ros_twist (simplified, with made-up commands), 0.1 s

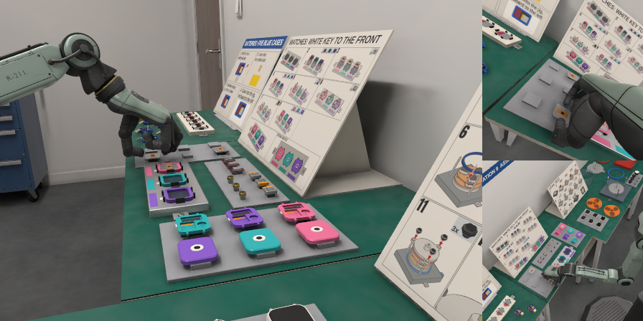R 405 358 812, -3 9 -100, 95 32 0, 21, tips 22 29 128, 23 84 130, 8 53 90, -13 48 80. Camera 709 -461 1050, -12 95 -28, 99 12 -3

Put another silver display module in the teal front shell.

twist: {linear: {x: 0.000, y: 0.000, z: 0.000}, angular: {x: 0.00, y: 0.00, z: 0.00}}
gripper: {position: 0.016}
thumb: {thumb_x: 0.001, thumb_y: 0.026, thumb_z: 0.000}
index: {index_x: 0.000, index_y: -0.025, index_z: 0.000}
middle: {middle_x: 0.000, middle_y: 0.000, middle_z: 0.000}
ring: {ring_x: 0.000, ring_y: 0.000, ring_z: 0.000}
